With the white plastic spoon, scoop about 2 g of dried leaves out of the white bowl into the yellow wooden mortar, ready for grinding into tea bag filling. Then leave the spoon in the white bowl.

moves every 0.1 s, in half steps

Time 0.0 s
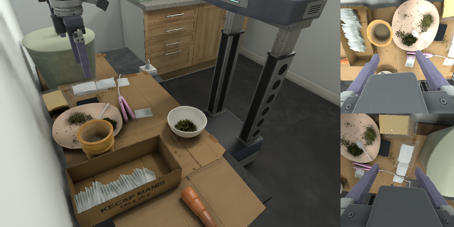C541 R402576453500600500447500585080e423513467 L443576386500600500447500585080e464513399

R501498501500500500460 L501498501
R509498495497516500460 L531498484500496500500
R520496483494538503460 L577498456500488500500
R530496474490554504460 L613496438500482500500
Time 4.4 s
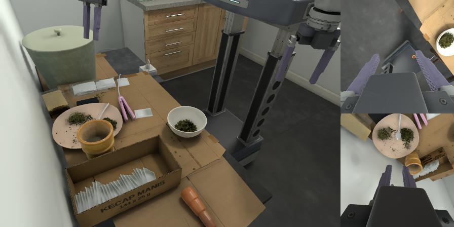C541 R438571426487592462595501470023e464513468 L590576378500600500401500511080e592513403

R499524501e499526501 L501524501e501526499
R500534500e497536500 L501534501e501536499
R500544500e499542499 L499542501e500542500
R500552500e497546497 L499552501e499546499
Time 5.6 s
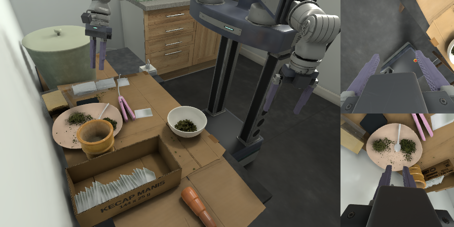C541 R438598426488592464595501470023e463540467 L590603378500600500401500511080e592540403

R500554500e499546499 L500558500e499546499
R501554501e500546500 L499556501e500546500
R501556501e499546499 L499558501e500546500
R499554501e497546500 L499556501e500546500
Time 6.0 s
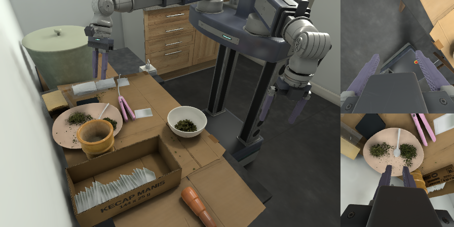C541 R438609426488592464595501470023e463550467 L589614378500600500401500511080e592550403

R499554501e497546500 L501558501e501546499
R499554501e499546501 L501556501e500546500
R500554500e499546499 L500558500e500546500
R500554500e499546499 L499558501e499546499
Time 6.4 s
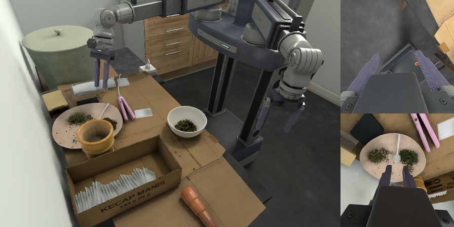C541 R438619426488592463595501470023e463560467 L590624378500600500401500511080e592560403

R500554500e499546499 L499558501e500546500
R500550503e500546503 L499552501e500546500
R500542503e501546507 L500546500e500546497
R499530501e501536507 L500534500e501536499
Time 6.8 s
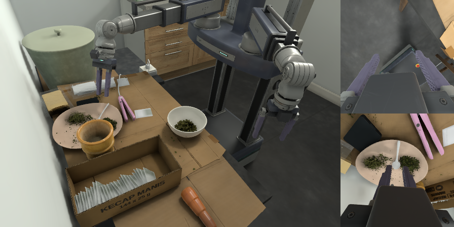C541 R438629427487592462595501470023e464570468 L590634378500600500401500511080e592570403

R500516500e500518503 L501516501e500518500
hold
hold
L499498501
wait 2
